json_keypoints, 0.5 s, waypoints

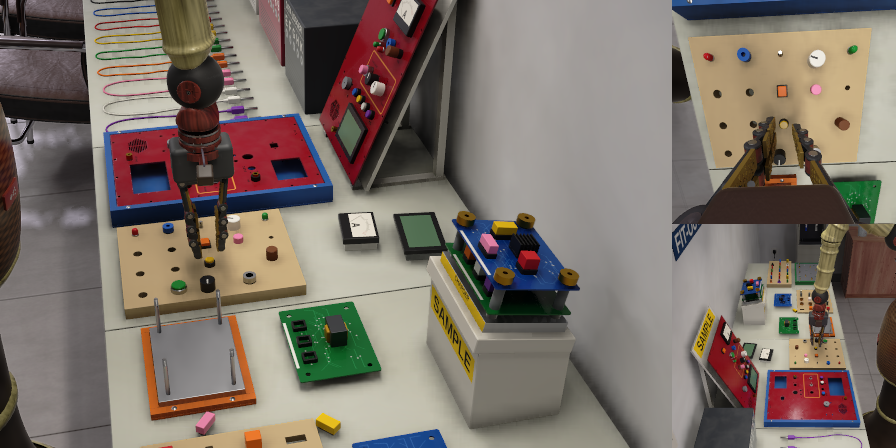R 507 2 890, 0 1 -100, 97 26 0, 25. Base. Camera 736 -1279 1744, -2 84 -54, 100 3 1
{"arm": {"points": [506.6, 0.6, 1009.7, 485.1, -4.0, 889.6, 528.6, 7.6, 889.8]}, "base": [0.0, 0.0, 0.000]}

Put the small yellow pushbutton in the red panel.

{"arm": {"points": [506.6, 1.1, 996.1, 485.5, -4.2, 875.9, 529.0, 7.4, 876.2]}, "base": [-0.1, -0.1, 0.000]}
